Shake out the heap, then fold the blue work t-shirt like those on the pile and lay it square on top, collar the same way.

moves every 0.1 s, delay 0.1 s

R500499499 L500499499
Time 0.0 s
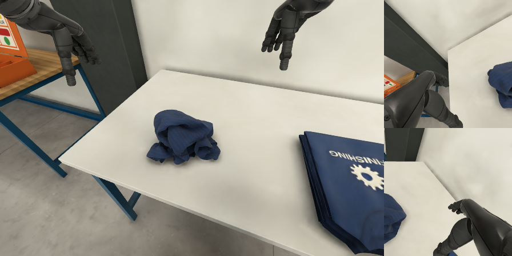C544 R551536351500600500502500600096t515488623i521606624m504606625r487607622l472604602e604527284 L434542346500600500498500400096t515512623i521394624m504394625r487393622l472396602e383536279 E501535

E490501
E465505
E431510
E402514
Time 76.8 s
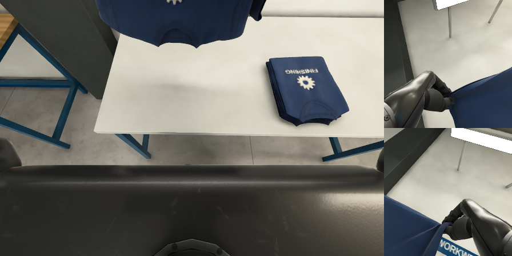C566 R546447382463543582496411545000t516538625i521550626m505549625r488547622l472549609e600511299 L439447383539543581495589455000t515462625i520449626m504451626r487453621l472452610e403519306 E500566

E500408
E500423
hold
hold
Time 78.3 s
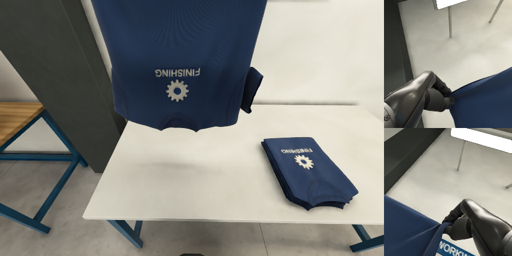C543 R546453376463542583497410544000t516538625i521550626m505549625r488547622l472549609e599518296 L439453378539543582495590456000t515462625i520449626m504451626r487453621l472452610e403526304 E500543

B548503500
B543503500
B533503500
B520501499
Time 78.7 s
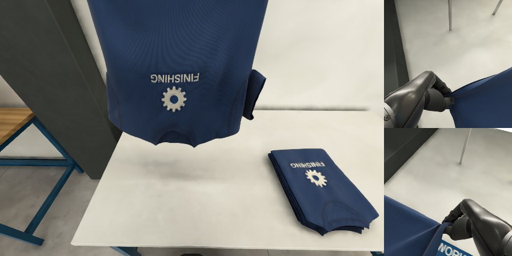C543 R546455376463544582497411546000t516538625i521550626m505549625r488547622l472549609e600518291 L439455378539544581495589454000t515462625i520449626m504451626r487453621l472452610e403526299 E500543

hold
hold
hold
hold
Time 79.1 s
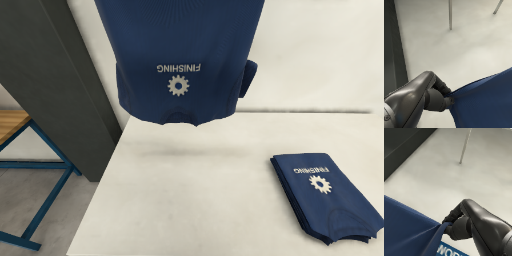C543 R546454374463543583496411545000t516538625i521550626m505549625r488547622l472549609e600518291 L439454376539543581495589455000t515462625i520449626m504451626r487453621l472452610e403526299 E500543

hold
hold
hold
hold
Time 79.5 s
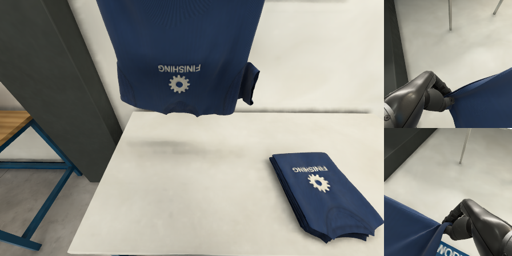C543 R546454376463543582496411545000t516538625i521550626m505549625r488547622l472549609e599518293 L439454378539544581495589455000t515462625i520449626m504451626r487453621l472452610e403526301 E500543

hold
hold
hold
hold
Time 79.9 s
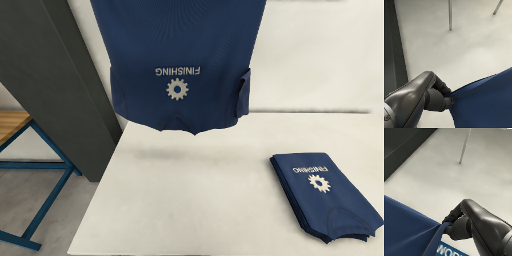C543 R546454376463543583497411545000t516538625i521550626m505549625r488547622l472549609e600518293 L439454377539543581495589455000t515462625i520449626m504451626r487453621l472452610e403526301 E500543

hold
hold
hold
hold
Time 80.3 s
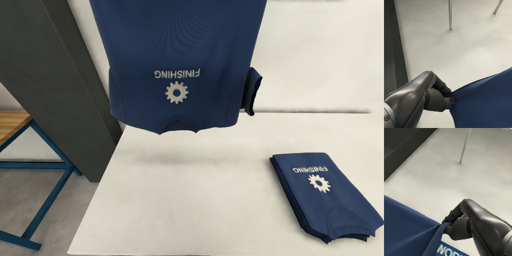C543 R546454376463543582497411545000t516538625i521550626m505549625r488547622l472549609e599518293 L439454378539543581495589455000t515462625i520449626m504451626r487453621l472452610e403526300 E500543

hold
hold
hold
hold
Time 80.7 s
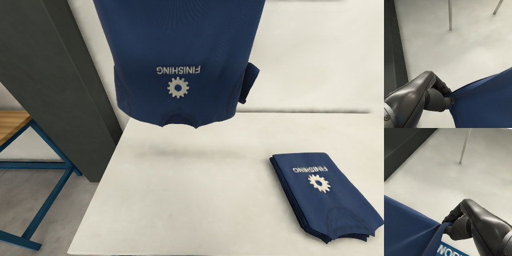C543 R546454376463543583497411545000t516538625i521550626m505549625r488547622l472549609e600518293 L439454377539543581495589455000t515462625i520449626m504451626r487453621l472452610e403526301 E500543

hold
hold
hold
hold
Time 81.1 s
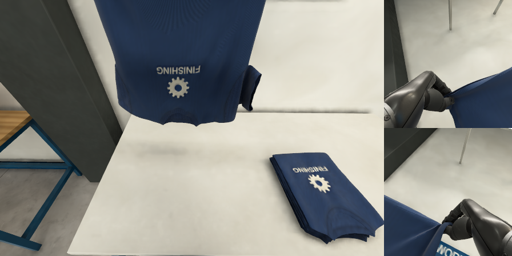C543 R546454376463543582497411545000t516538625i521550626m505549625r488547622l472549609e600518293 L439454378539543581495589455000t515462625i520449626m504451626r487453621l472452610e403526300 E500543

hold
hold
hold
hold
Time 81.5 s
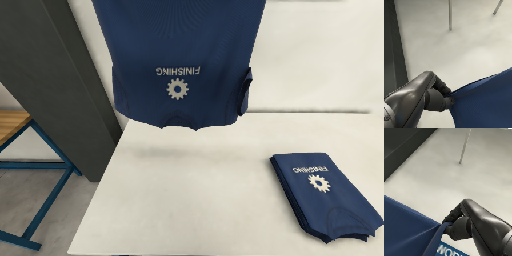C543 R546454376463543582497411545000t516538625i521550626m505549625r488547622l472549609e600518293 L439454378539543581495589455000t515462625i520449626m504451626r487453621l472452610e403526301 E500543

hold
hold
hold
hold
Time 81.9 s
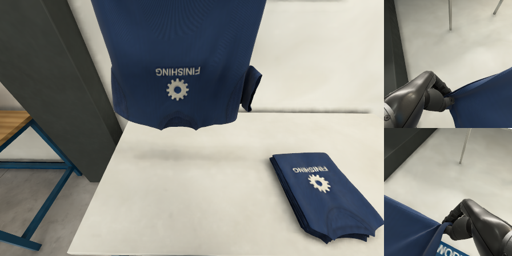C543 R546454376463543582497411545000t516538625i521550626m505549625r488547622l472549609e600518293 L439454378539543581495589455000t515462625i520449626m504451626r487453621l472452610e403526301 E500543

hold
hold
hold
hold
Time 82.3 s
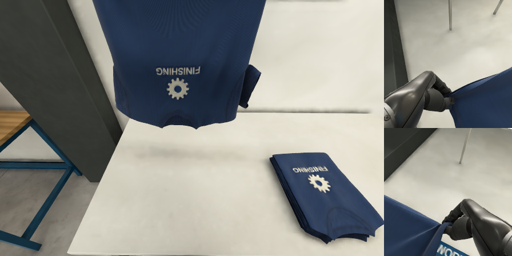C543 R546454376463543582497411545000t516538625i521550626m505549625r488547622l472549609e600518293 L439454378539543581495589455000t515462625i520449626m504451626r487453621l472452610e403526301 E500543

hold
hold
hold
hold
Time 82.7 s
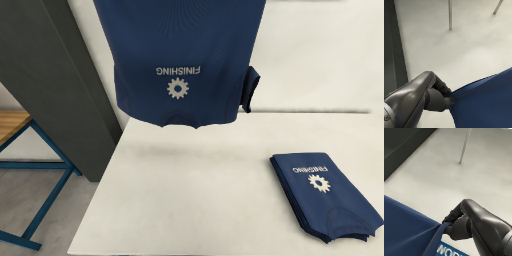C543 R546454376463543582497411545000t516538625i521550626m505549625r488547622l472549609e600518293 L439454378539543581495589455000t515462625i520449626m504451626r487453621l472452610e403526301 E500543

hold
hold
hold
hold
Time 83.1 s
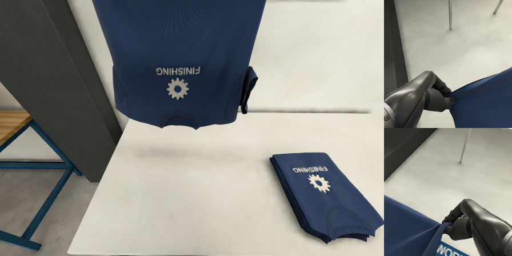C543 R546454376463543582497411545000t516538625i521550626m505549625r488547622l472549609e600518293 L439454378539543581495589455000t515462625i520449626m504451626r487453621l472452610e403526301 E500543

hold
hold
hold
hold
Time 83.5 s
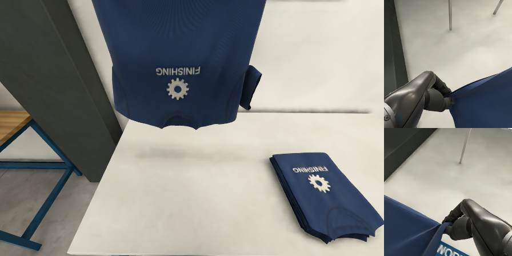C543 R546454376463543582497411545000t516538625i521550626m505549625r488547622l472549609e600518293 L439454378539543581495589455000t515462625i520449626m504451626r487453621l472452610e403526301 E500543

hold
hold
hold
hold
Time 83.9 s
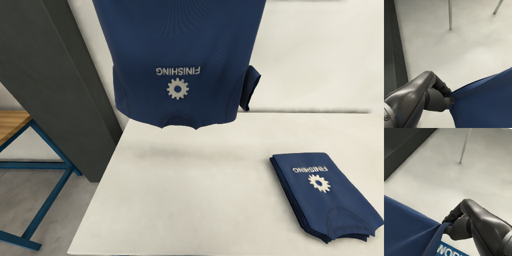C543 R546454376463543582497411545000t516538625i521550626m505549625r488547622l472549609e600518293 L439454378539543581495589455000t515462625i520449626m504451626r487453621l472452610e403526301 E500543

hold
hold
hold
hold
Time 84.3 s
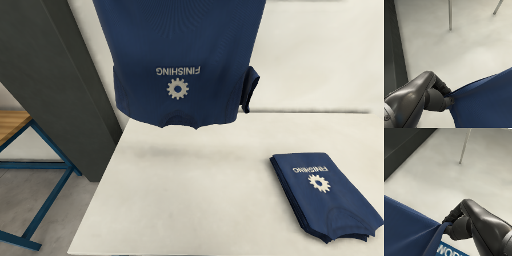C543 R546454376463543582497411545000t516538625i521550626m505549625r488547622l472549609e600518293 L439454378539543581495589455000t515462625i520449626m504451626r487453621l472452610e403526301 E500543

B502500500
B510500500
B521499500
B528499500
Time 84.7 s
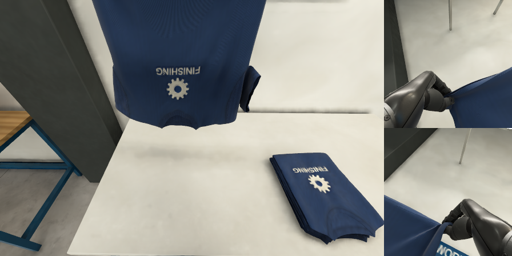C543 R546454376463543583497411545000t516538625i521550626m505549625r488547622l472549609e600518294 L439453378539543582495589455000t515462625i520449626m504451626r487453621l472452610e403526302 E500543

B526499500
B515499500
L500498496
hold
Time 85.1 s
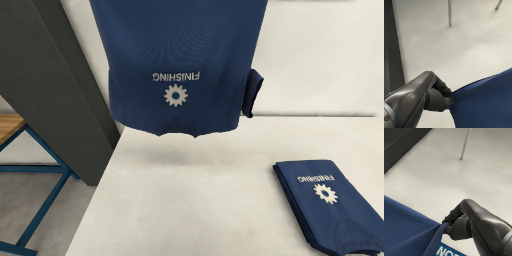C543 R546455377463544582497411546000t516538625i521550626m505549625r488547622l472549609e599518291 L439455378539544581495589454000t515462625i520449626m504451626r487453621l472452610e403526298 E500543

hold
hold
hold
hold
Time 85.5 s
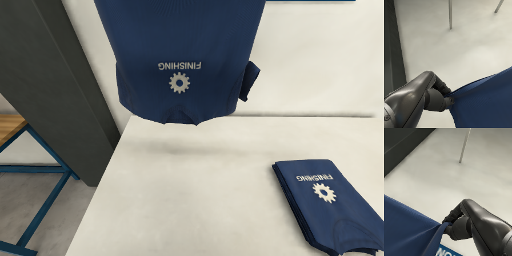C543 R546453374463542583497410544000t516538625i521550626m505549625r488547622l472549609e600518295 L439452376539543582495590456000t515462625i520449626m504451626r487453621l472452610e403526302 E500543

hold
hold
hold
hold
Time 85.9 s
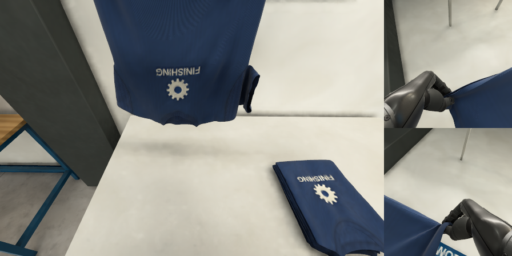C543 R546455376463543582497411545000t516538625i521550626m505549625r488547622l472549609e599518292 L439454378539544581495589454000t515462625i520449626m504451626r487453621l472452610e403526300 E500543

R500498497 L500499497
R500500501
hold
Re505493492
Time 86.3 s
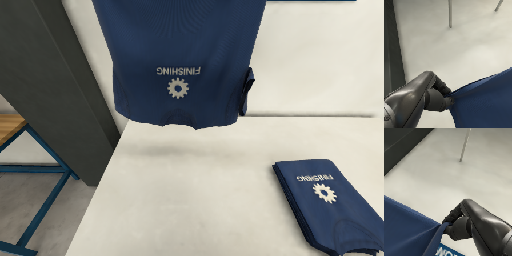C543 R546454376463543583497411545000t516538625i521550626m505549625r488547622l472549609e599518294 L439454378539543581495589455000t515462625i520449626m504451626r487453621l472452610e403526301 E500543

R500499498e508487485
Re510483481
Re507484482 L500497495
Re506483482
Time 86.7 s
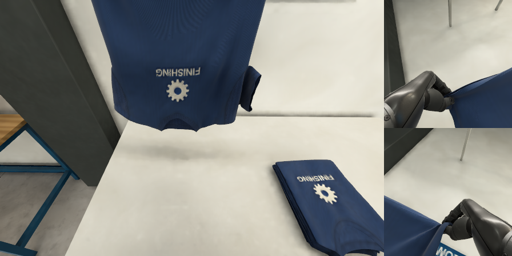C543 R546454376463543582496411545000t516538625i521550626m505549625r488547622l472549609e602514288 L439454378539543581495589455000t515462625i520449626m504451626r487453621l472452610e403526300 E500543

Re504484482
Re503483482
Re501483482
Re500483482
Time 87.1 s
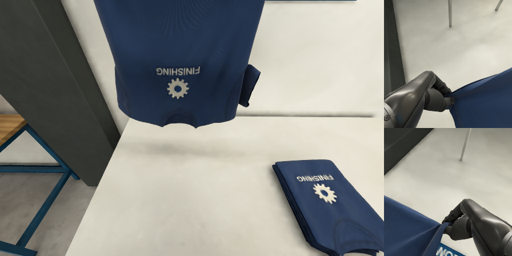C543 R546454376463543583496411545000t516538625i521550626m505549625r488547622l472549609e604508282 L439454378539543581495589455000t515462625i520449626m504451626r487453621l472452610e403526301 E500543

Re498483482
Re497483482
Re495483483
R501499499e495486487 L500499500
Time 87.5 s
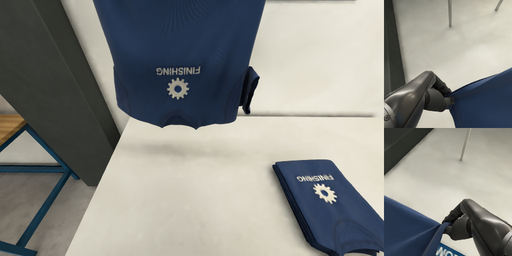C543 R546454376463543582497411545000t516538625i521550626m505549625r488547622l472549609e603501275 L439454378539543581495589455000t515462625i520449626m504451626r487453621l472452610e403526301 E500543

R501501502e497493494 L500501502
R501503505 L501503505501500500500
R501506508501500500500 L501505508
R502508512 L501508511502500500500
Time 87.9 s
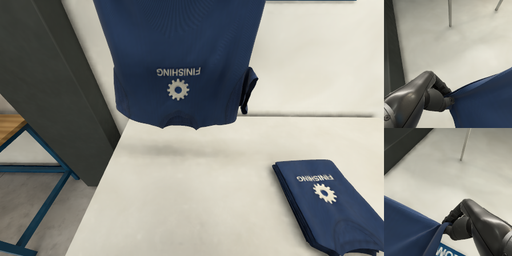C543 R546455377463543583497411545000t516538625i521550626m505549625r488547622l472549609e602498272 L439455379539543581495589455000t515462625i520449626m504451626r487453621l472452610e404527301 E500543

R502510515502500500500 L502510514502500500500
R502511518502500500500 L502512517503500500500
R502514521503500500500 L502514521503500499500
R503516524503500500500 L502517525503500499500
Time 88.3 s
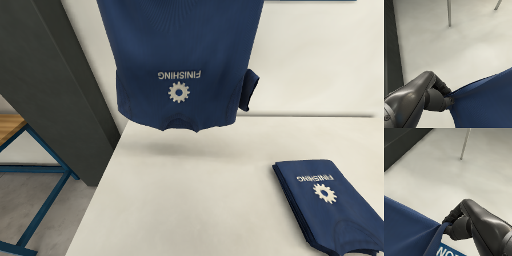C543 R547459383463541583496410543000t516538625i521550626m505549625r488547622l472549609e602500275 L440459385539541583495590458000t515462625i520449626m504451626r487453621l472452610e404530303 E500543

R504519528504500501500 L503519528503500499500
R504521532504500501500 L504520531504500500500
R504523534504500501500 L504522533504500500500
R504523535504500500500 L504523535504500499500
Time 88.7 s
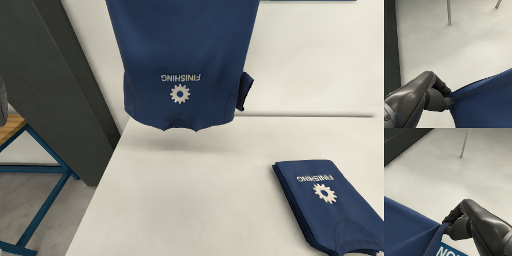C543 R548465393463538585497408539000t516538625i521550626m505549625r488547622l472549609e600505282 L441465395539538584496592461000t515462625i520449626m504451626r487453621l472452610e407536306 E500543

R504523535504500500500 L503524535504500499500
R504522535505500500500 L503524534505500499500
R504522533505500501500 L503522532505499500500
R504521531504500501500 L503520530504499500500
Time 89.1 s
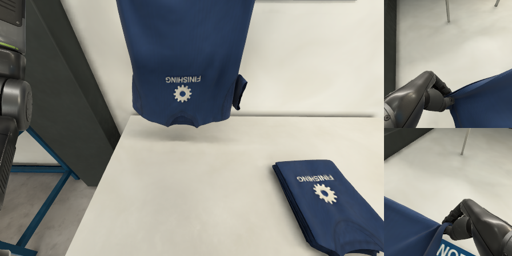C543 R549476409463533587497406534000t516538625i521550626m505549625r488547622l472549609e596513292 L443476410540532586496594466000t515462625i520449626m504451626r487453621l472452610e413540309 E500543

R504519528503500500500 L503518527504500500500
R503515524503500500500 L502515523503500499500
R502513520503500500500 L501513519503500499500
R501511517503501501500 L501511515
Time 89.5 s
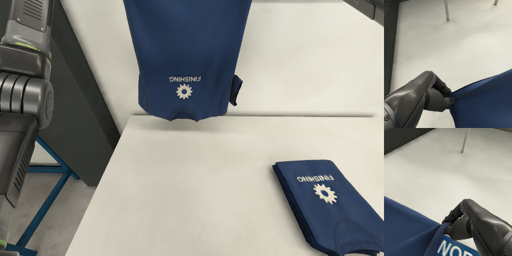C543 R551483420462529588497405530000t516538625i521550626m505549625r488547622l472549609e587518300 L444483421540528587496595470000t515462625i520449626m504451626r487453621l472452610e421540312 E500543

R502509513 L501510513502499500500
R502507510 L502508509
R501504506501500500500 L502504506
R500502502 L502502502501500500500
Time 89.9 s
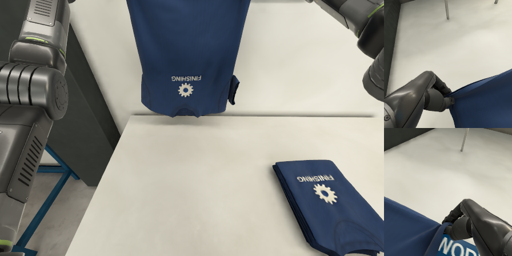C543 R552488428462526589498404528000t516538625i521550626m505549625r488547622l472549609e579521305 L444488429539526588497596473000t516462625i520449626m504451626r487453621l472452610e428536313 E500543

R500500499501500500500
R500500497
hold
hold
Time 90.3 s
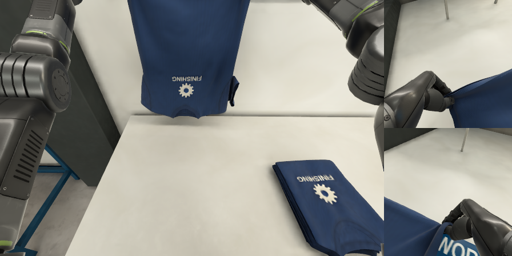C543 R551488429462525589498404527000t516538625i521550626m505549625r488547622l472549609e575522306 L445489430540525588497596474000t516462625i520449626m504451626r487453621l472452610e431533312 E500543

hold
hold
hold
R500499496
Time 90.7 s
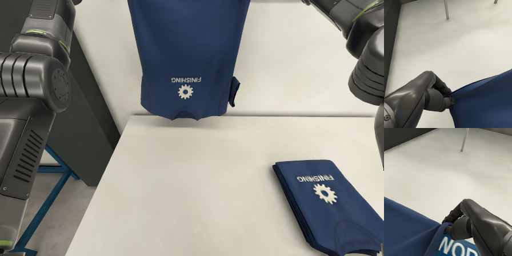C543 R552489429462525589498404527000t516538625i521550626m505549625r488547622l472549609e576522306 L445489430539525588497596474000t516462625i520449626m504451626r487453621l472452610e431533312 E500543

hold
hold
R499500496
hold
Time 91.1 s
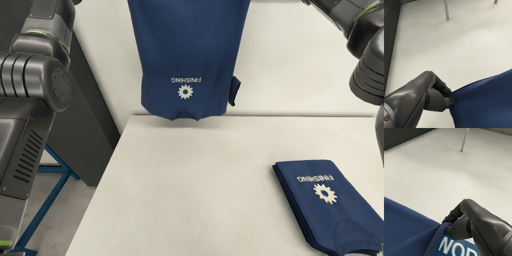C543 R552489429462525589498404527000t516538625i521550626m505549625r488547622l472549609e576522306 L445488430539525588497596474000t516462625i520449626m504451626r487453621l472452610e431533312 E500543

hold
hold
hold
hold
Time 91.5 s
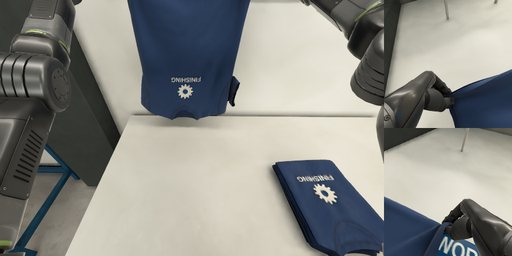C543 R551489429462526589498404527000t516538625i521550626m505549625r488547622l472549609e577522306 L445488430539525588497596474000t516462625i520449626m504451626r487453621l472452610e431533312 E500543

hold
hold
hold
hold
hold
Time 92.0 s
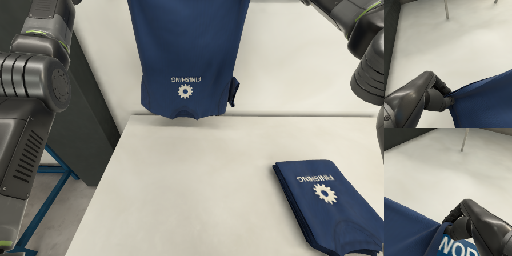C543 R551489429462525589498404527000t516538625i521550626m505549625r488547622l472549609e577522306 L445488430539525588497596474000t516462625i520449626m504451626r487453621l472452610e431533312 E500543

hold
hold
hold
hold
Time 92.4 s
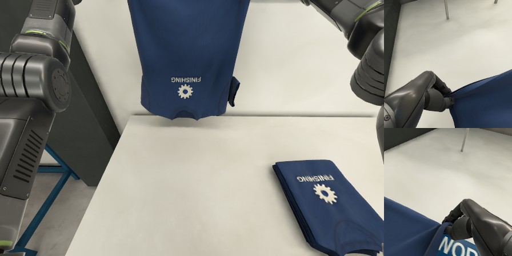C543 R551489429462525589498404527000t516538625i521550626m505549625r488547622l472549609e577522306 L445488430539525588497596474000t516462625i520449626m504451626r487453621l472452610e431533312 E500543

R500502497 L499502495
R500506496 L499506495
R500511496 L499512495
R500516495 L500515493
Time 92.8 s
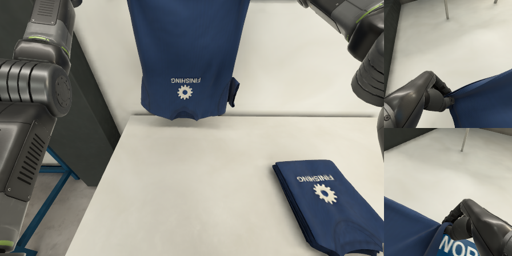C543 R551490429462525589498404527000t516538625i521550626m505549625r488547622l472549609e578523306 L445490430539525588497596474000t516462625i520449626m504451626r487453621l472452610e430536313 E500543

R500521492 L499520490
R500524488499500500500 L500522486
R499523484 L500523483499500501500
R499521481499500499500 L501521481e474531492
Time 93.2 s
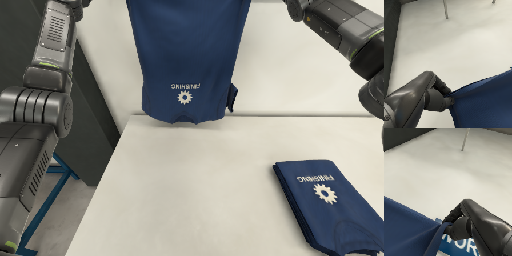C543 R551499426462526589498404528000t516538625i521550626m505549625r488547622l472549609e587530305 L445498427539525588497596473000t516462625i520449626m504452626r487453621l472452610e424549314 E500543

R499521478e517555502 L500521479499500500500
R499520474499500500500 L500521475499501500500
R500520471 L499521471498501500500
R501518469498500500500 L499520469498501500500
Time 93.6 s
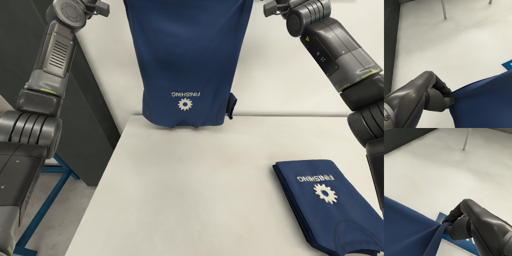C543 R551508419463528588497404529000t516538625i521550626m505549625r488547622l472549609e595551305 L445507420539527588496596472000t516462625i520449626m504452626r487453621l472452610e413562310 E500543

R500518469 L500519468497500500500
R500518469498500500500 L500519469497500500500
R499519469498499500500 L500518469497500500500
R500519469497499500500e510528486 L499520470497501500500
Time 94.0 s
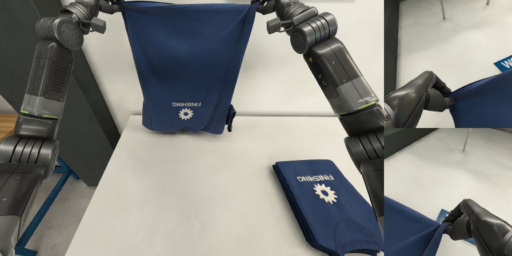C543 R551515407463530588497405532000t516538625i521550626m505549625r488547622l472549609e600566301 L444515408539530587496595469000t516462625i520449626m504452626r487453621l472452610e407575305 E500543

R499519469497499500500e510526485 L500519470497501500500
R499519470497500500500 L499519470497500500500
R499520470497500500500 L499520470497500501500
R499520471497500500500 L500520471497500501500
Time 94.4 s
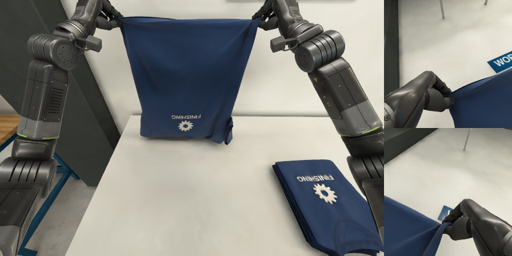C543 R551523396463534587497406535000t516538625i521550626m505549625r488547622l472549609e604577295 L444523397539534586496594465000t516462625i520449626m504452626r487453621l472452610e403586299 E500543

R500521471496499499500 L500521471497500501500
R499522472496499499500 L500521471497500500500
R500522472496500500500 L499522472496501500500
R500522473497500500500 L499521473496501500500
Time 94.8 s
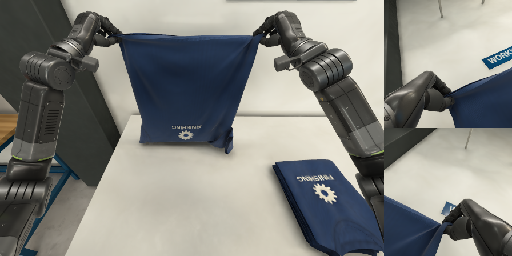C543 R551532385463538585496408539000t516538625i521550626m505549625r488547622l472549609e609584288 L444532386539537584496592461000t516462625i520449626m504452626r487453621l472452610e400594291 E500543

R500521473497500499500 L499522473496500501500
R500522473496500499500 L500522473496500501500
R500523472496500500500 L500522473496500501500
R500523472496500500500 L500523472496501500500
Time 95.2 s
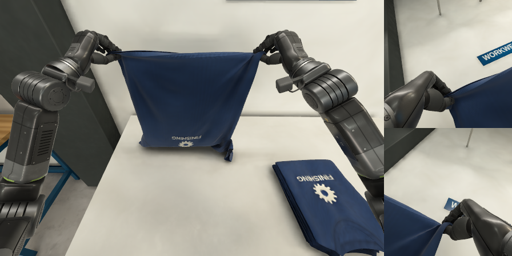C543 R551542375463542583496410544000t516538625i521550626m505549625r488547622l472549609e613590280 L444541376538542582495590456000t516462625i520449626m504452626r487453621l472452610e396601283 E500543

R500523473496500499500 L500523473497500500500
R499522474496500499500e505515477 L500523473497500500500
R499523474496499500500e500520477 L500523473496500501500
R499523473496499500500e496524476 L500523473496500501500
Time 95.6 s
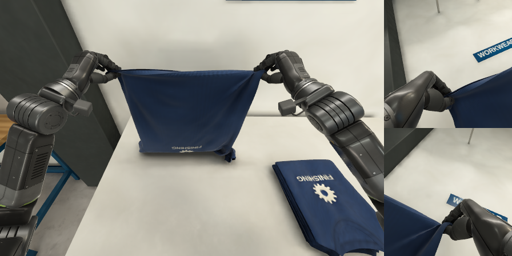C543 R551550366464546581496412547000t516539625i521550626m505549625r488547622l472549609e616595271 L444550367538545581495588453000t516462625i520449626m504452626r487453621l472452610e394607273 E500543

R500523473496500499500e499520475 L500523473496500501500
R500522473496500499500e497520474 L500522473496500500500
R500523474496500499500e496521473 L499523474496501500500
R500524474496500500500e498517470 L499523474496501500500
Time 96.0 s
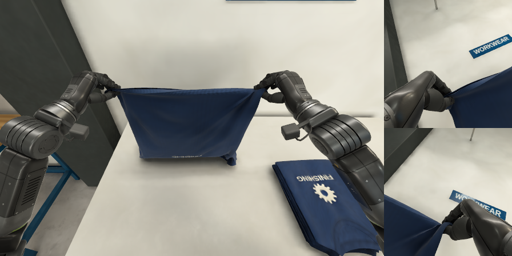C543 R551561355463550578495415552000t516539625i521550626m505549625r488547622l472549609e615604262 L444561355538550578495585448000t516462625i520449626m504452626r487453621l472452610e392612262 E500543

R500523475497500500500e499514470 L500523475497500501500
R500521476497500499500e495515470 L500521476497500501500
R500519479497500499500e492515473 L500519479497500501500
R500516483e495510477 L500515483
